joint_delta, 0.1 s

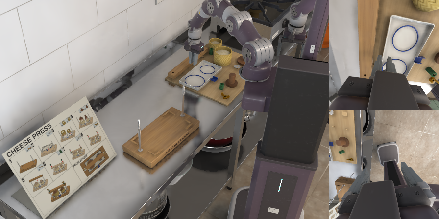R joints -47 9 16 115 0 40 47, 283 48 299, 0 0 -100, 0 -100 0, 94. L joints 42 67 7 67 0 39 -62, 435 526 77, -1 -1 -100, -35 -94 1, 15. Torso joints 820. Base. Camera -1482 173 1361, 74 20 -64, 26 -97 0

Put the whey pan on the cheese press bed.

R500501500499500500500500 L501517500487500496499500 B500500500
